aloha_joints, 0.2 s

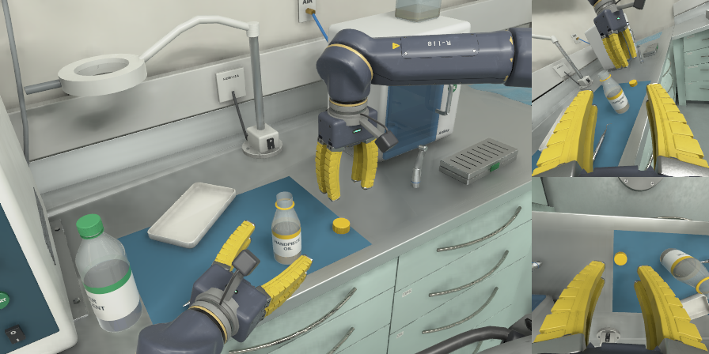R joints 87 13 -90 79 -127 108 -159, 642 -1 106, -1 0 -100, -20 98 0, 51. L joints 19 62 -49 130 -23 -15 -114, 508 175 114, 71 -70 -7, -69 -66 -30, 80. Camera -9 295 581, 83 -18 -53, -26 -96 -7
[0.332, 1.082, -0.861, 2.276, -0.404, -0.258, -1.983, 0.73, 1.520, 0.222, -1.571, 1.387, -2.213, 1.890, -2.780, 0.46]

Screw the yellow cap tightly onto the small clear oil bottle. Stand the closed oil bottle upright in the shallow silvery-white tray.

[0.288, 0.975, -0.840, 2.294, -0.246, -0.538, -1.849, 0.73, 1.489, 0.206, -1.582, 1.350, -2.225, 1.849, -2.779, 0.46]
